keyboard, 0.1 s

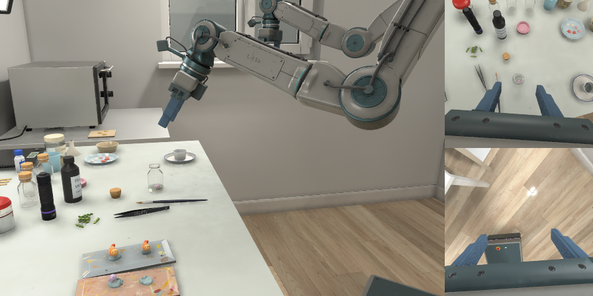R 184 83 1494, 0 100 0, 55 0 84, 110. L -128 181 863, -49 87 5, 11 0 99, 60. Camera 1108, 0 28 96, 100 0 0

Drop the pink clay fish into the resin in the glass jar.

esc
